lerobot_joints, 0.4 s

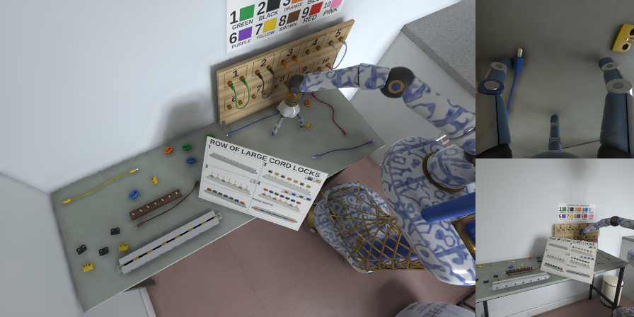R joints -31 77 26 51 -28 60 -128, 508 413 17, -5 -1 -100, -100 -3 5, 142, tips 0 -82 147, 71 41 147, -71 41 147. Torso joints 586. Base. Camera -27 850 1016, 38 -16 -91, -29 -96 4
{"j1.pos": -31.0, "j2.pos": 76.6, "j3.pos": 26.2, "j4.pos": 50.9, "j5.pos": -27.9, "j6.pos": 60.0, "j7.pos": -128.3, "grip.pos": 100, "thumb_x.pos": 0.0, "thumb_y.pos": -82.1, "thumb_z.pos": 146.8, "index_x.pos": 71.0, "index_y.pos": 40.7, "index_z.pos": 146.9, "middle_x.pos": -71.0, "middle_y.pos": 41.3, "middle_z.pos": 146.9, "t1.pos": 586.3, "forward.pos": 0.0, "left.pos": 0.0, "turn_left.pos": 0.0}

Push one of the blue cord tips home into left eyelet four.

{"j1.pos": -30.8, "j2.pos": 75.0, "j3.pos": 26.2, "j4.pos": 54.4, "j5.pos": -27.9, "j6.pos": 58.4, "j7.pos": -127.1, "grip.pos": 100, "thumb_x.pos": 0.0, "thumb_y.pos": -81.7, "thumb_z.pos": 147.0, "index_x.pos": 70.7, "index_y.pos": 41.4, "index_z.pos": 147.1, "middle_x.pos": -70.9, "middle_y.pos": 41.3, "middle_z.pos": 147.0, "t1.pos": 586.3, "forward.pos": 0.1, "left.pos": 0.0, "turn_left.pos": 0.0}
